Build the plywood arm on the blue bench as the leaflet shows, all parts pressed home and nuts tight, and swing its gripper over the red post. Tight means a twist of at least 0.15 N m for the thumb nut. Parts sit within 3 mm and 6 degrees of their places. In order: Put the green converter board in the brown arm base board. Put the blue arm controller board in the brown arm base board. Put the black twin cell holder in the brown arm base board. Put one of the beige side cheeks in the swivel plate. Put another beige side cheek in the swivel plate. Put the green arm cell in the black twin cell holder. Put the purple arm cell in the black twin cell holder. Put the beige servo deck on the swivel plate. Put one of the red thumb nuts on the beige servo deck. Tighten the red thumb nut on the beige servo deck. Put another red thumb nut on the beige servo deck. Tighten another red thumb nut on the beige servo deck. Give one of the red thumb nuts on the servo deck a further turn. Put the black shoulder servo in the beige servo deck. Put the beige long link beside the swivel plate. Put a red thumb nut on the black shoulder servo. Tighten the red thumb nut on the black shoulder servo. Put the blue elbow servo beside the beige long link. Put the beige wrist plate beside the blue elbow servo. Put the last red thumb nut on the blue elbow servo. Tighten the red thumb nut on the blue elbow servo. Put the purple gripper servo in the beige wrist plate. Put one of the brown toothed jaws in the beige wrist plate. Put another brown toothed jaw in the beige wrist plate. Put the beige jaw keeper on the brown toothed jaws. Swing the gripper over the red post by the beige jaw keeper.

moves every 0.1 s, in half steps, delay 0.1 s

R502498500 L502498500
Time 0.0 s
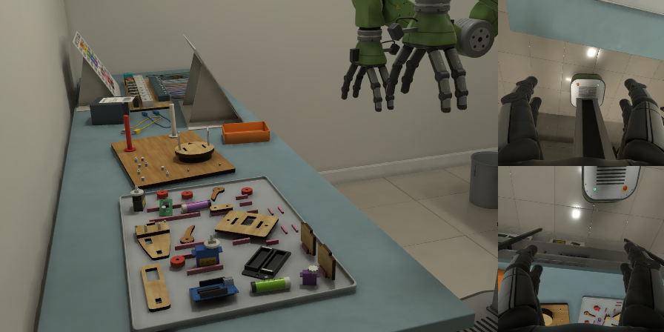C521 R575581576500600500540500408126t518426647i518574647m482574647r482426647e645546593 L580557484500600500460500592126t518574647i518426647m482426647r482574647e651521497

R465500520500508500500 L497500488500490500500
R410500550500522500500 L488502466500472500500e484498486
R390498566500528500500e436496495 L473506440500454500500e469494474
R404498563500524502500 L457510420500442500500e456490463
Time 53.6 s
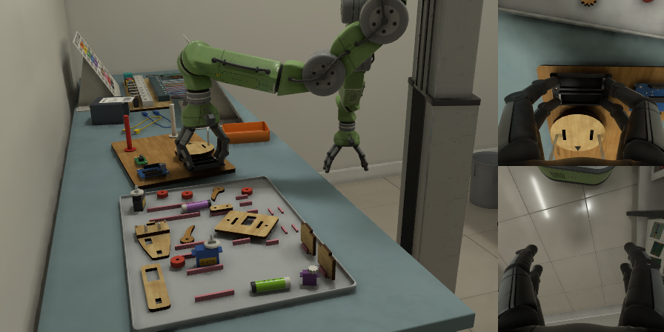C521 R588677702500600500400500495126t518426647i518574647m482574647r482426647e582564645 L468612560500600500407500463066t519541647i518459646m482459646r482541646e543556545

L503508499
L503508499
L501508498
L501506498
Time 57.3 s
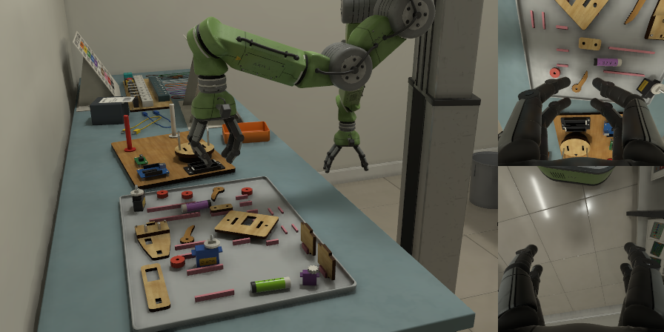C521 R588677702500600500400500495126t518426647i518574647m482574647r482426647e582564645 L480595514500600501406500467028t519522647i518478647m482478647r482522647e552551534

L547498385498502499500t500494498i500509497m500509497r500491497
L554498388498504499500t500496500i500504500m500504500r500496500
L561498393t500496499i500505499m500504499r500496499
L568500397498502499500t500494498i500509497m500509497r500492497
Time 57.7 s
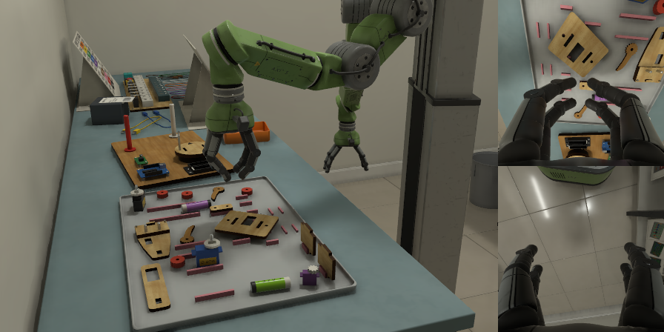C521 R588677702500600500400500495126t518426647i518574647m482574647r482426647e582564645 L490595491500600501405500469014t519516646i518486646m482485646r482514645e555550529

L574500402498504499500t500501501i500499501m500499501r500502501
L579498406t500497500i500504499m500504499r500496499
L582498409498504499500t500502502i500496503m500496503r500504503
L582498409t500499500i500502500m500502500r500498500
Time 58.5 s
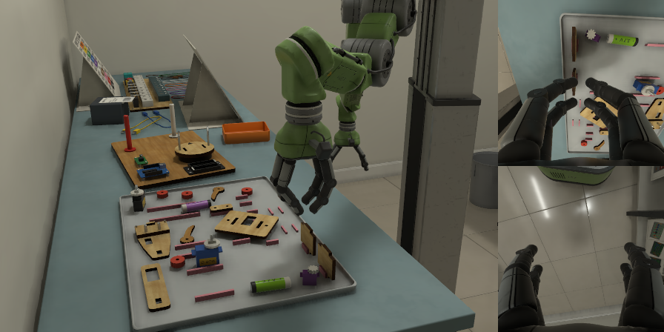C521 R588677702500600500400500495126t518426647i518574647m482574647r482426647e582564645 L522595450500600501404500473011t519514647i518487647m482487647r482513647e560546517

L535526432
L516536470
L505526494
L500508500
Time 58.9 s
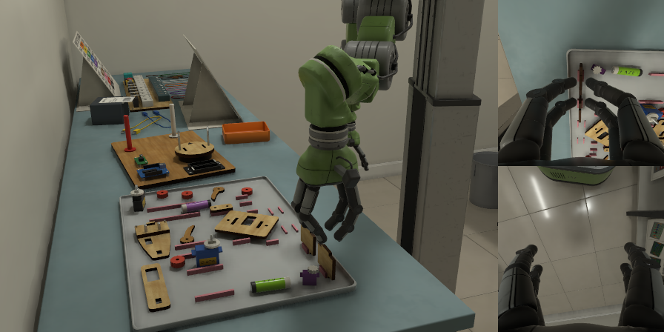C521 R588677702500600500400500495126t518426647i518574647m482574647r482426647e582564645 L529601438500600501403500474012t519514647i518486647m482486647r482514647e559546508

hold
hold
hold
hold
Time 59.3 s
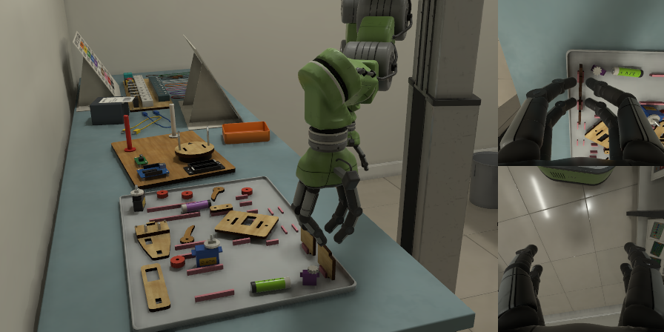C521 R588677702500600500400500495126t518426647i518574647m482574647r482426647e582564645 L528602438500600500403500474012t519514647i518486647m482486647r482514647e559547508

hold
hold
L500500504
hold
L501498503
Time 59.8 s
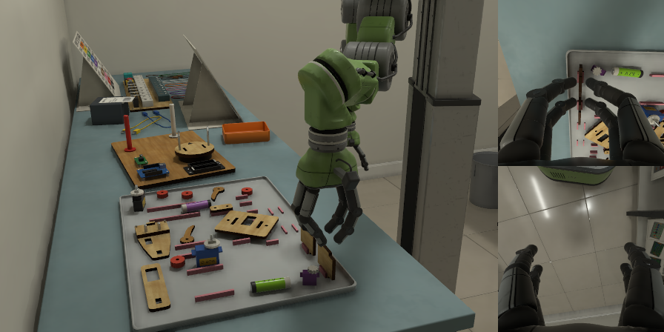C521 R588677702500600500400500495126t518426647i518574647m482574647r482426647e582564645 L528602438500600500403500474012t519514647i518486647m482486647r482514647e559547508

hold
hold
L503510499
L504522495500502500500
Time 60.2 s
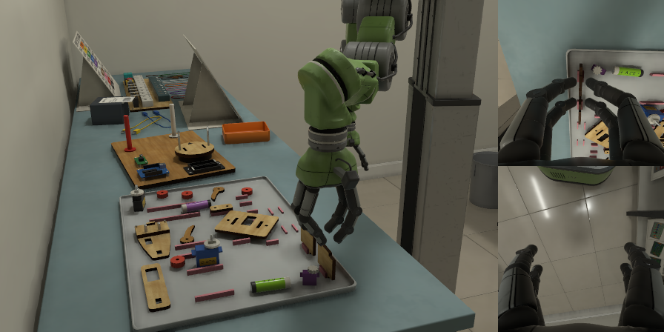C521 R588677702500600500400500495126t518426647i518574647m482574647r482426647e582564645 L528602438500600500403500474012t519514647i518486647m482486647r482514647e559547508

L504530495
L501528498
L502526501500500500500
L502520501
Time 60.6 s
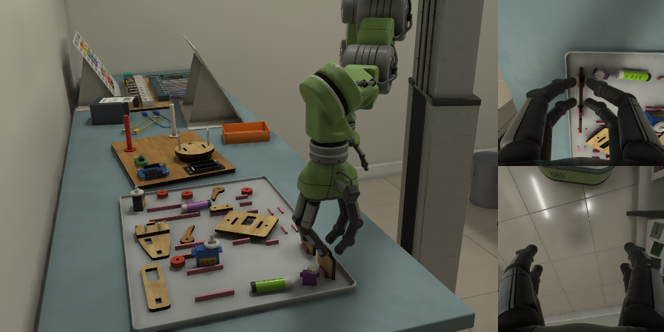C521 R588677702500600500400500495126t518426647i518574647m482574647r482426647e582564645 L529607438500600500403500475012t519514647i518486647m482486647r482514647e559549508

L502516501
L502512501
L502506501
hold
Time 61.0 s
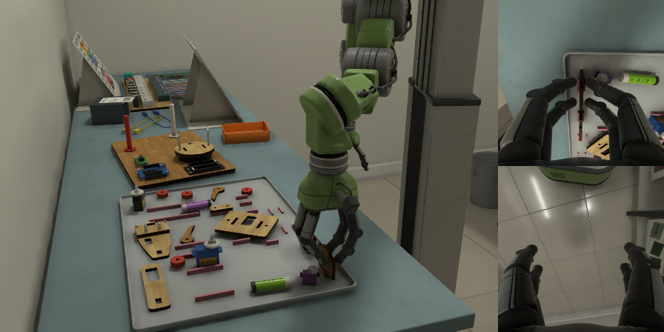C521 R588677702500600500400500495126t518426647i518574647m482574647r482426647e582564645 L529611437500600500403500475012t519514647i518486647m482486647r482514647e559550508

hold
hold
Lt500495500i500506500m500505500r500495500
hold
Lt500495500i500506500m500505500r500494500
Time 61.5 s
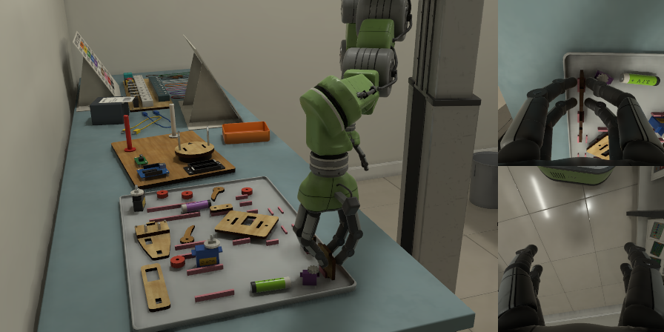C521 R588677702500600500400500495126t518426647i518574647m482574647r482426647e582564645 L529611437500600500403500475008t519512647i518488647m482488647r482512647e559550508

Lt500495500i500506500m500505500r500494500
Lt500499499i500503499m500501499r500498499
Lt500494497i500510495m500509496r500491496
Lt500489495i500518491m500516492r500484492
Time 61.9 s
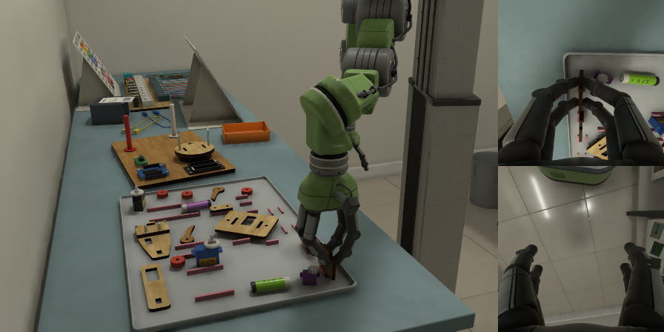C521 R588677702500600500400500495126t518426647i518574647m482574647r482426647e582564645 L529611437500600500403500475003t519510647i518491648m482490647r482509647e559550508

L500500500t500485493i500521489m500520490r500480490
Lt500486493i500520490
hold
hold
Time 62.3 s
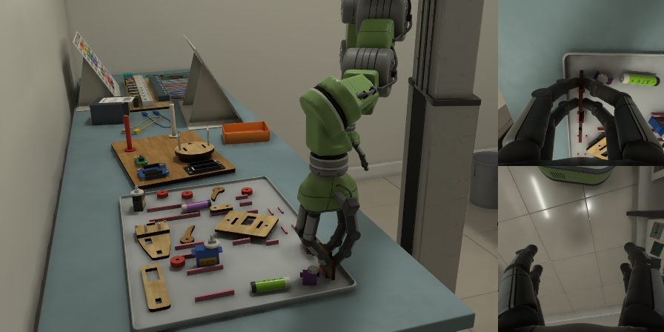C521 R588677702500600500400500495126t518426647i518574647m482574647r482426647e582564645 L529612437500600500403500475000t519508646i518492647m482492646r482508646e559550508

L501494503
L501490503
L500486500
L500478500
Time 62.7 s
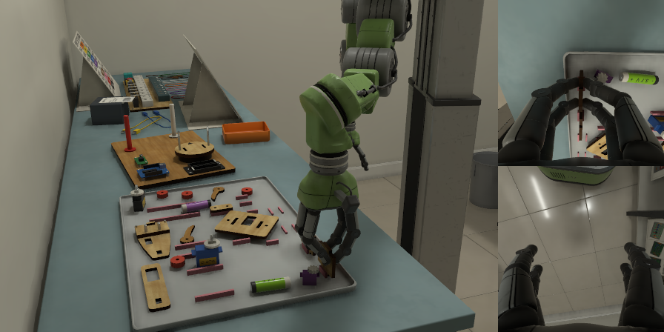C521 R588677702500600500400500495126t518426647i518574647m482574647r482426647e582564645 L529610438500600500403500475000t519508646i518492647m482492646r482508646e559550508

L500458500
Re500502500 L502438501e497472497
L502428501
L501430503
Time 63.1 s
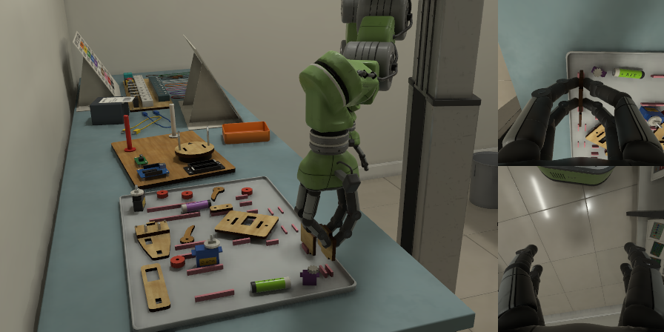C521 R588677702500600500400500495126t518426647i518574647m482574647r482426647e582564645 L529600437500600500403500475000t519508646i518492647m482492646r482508646e559547508

L501440503
L500454500
L500474500
hold
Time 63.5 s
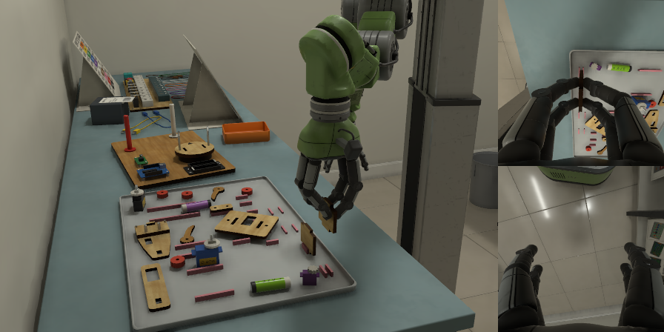C521 R588677702500600500400500495126t518426647i518574647m482574647r482426647e582564645 L529589438500600500403500475000t519508646i518492647m482492646r482508646e559541507

hold
hold
hold
L493480516
L479464537
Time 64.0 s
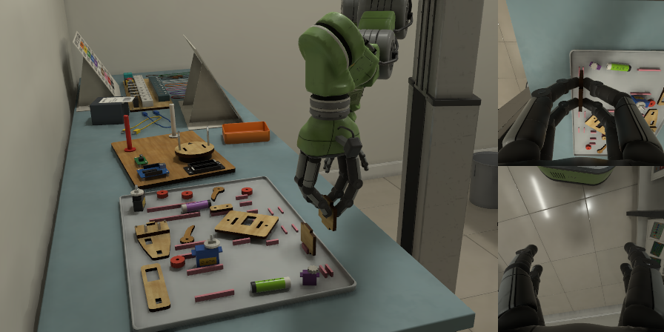C521 R588677702500600500400500495126t518426647i518574647m482574647r482426647e582564645 L529589438500600500403500475000t519508646i518492647m482492646r482508646e559541507

L455470563501498498500
L431486581501496498500
L413496586500496500500
L408500584500496500500
